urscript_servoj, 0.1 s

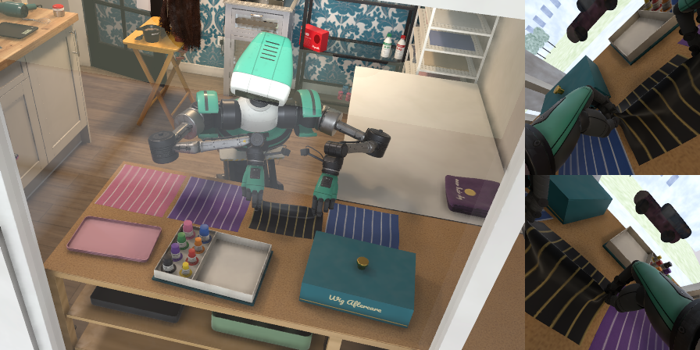R joints 114 36 -79 120 60 -101 88, 530 -59 863, 1 0 -100, 98 -19 1, 0, tips 14 37 125, 24 48 125, 6 49 125, -10 43 56, -22 41 51. L joints 100 53 -62 109 72 -77 27, 597 142 872, 1 0 -100, -89 45 -1, 0, tips 16 -43 123, 21 -57 125, 4 -53 123, -10 -40 66, -22 -39 60. Torso joints 88. Base. Camera 1880 -330 1993, -79 17 -59, 16 99 7
servoj([1.9892, 0.6365, -1.3868, 2.0914, 1.0536, -1.7590, 1.5393]) # right
rq_move(255) # right
set_thumb([0.014, 0.037, 0.125]) # right
set_index([0.024, 0.048, 0.125]) # right
set_middle([0.006, 0.049, 0.125]) # right
set_ring([-0.010, 0.043, 0.056]) # right
set_little([-0.022, 0.041, 0.051]) # right
servoj([1.7367, 0.9191, -1.0825, 1.9083, 1.2643, -1.3397, 0.4723]) # left
rq_move(255) # left
set_thumb([0.016, -0.043, 0.123]) # left
set_index([0.021, -0.057, 0.125]) # left
set_middle([0.004, -0.053, 0.123]) # left
set_ring([-0.010, -0.040, 0.066]) # left
set_little([-0.022, -0.039, 0.060]) # left
set_torso([0.088])
set_base([0.000, 0.000, 0.0000])

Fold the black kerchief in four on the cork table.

servoj([2.0119, 0.6312, -1.3597, 2.0363, 1.0773, -1.7614, 1.4838]) # right
set_thumb([0.016, 0.051, 0.121]) # right
set_index([0.022, 0.042, 0.123]) # right
set_middle([0.006, 0.045, 0.123]) # right
set_ring([-0.010, 0.044, 0.056]) # right
servoj([1.7692, 0.8732, -1.0738, 1.8456, 1.2760, -1.3681, 0.4503]) # left
set_thumb([0.019, -0.054, 0.118]) # left
set_index([0.021, -0.050, 0.123]) # left
set_middle([0.005, -0.051, 0.122]) # left
set_little([-0.021, -0.039, 0.060]) # left
set_base([0.000, 0.000, 0.0001])
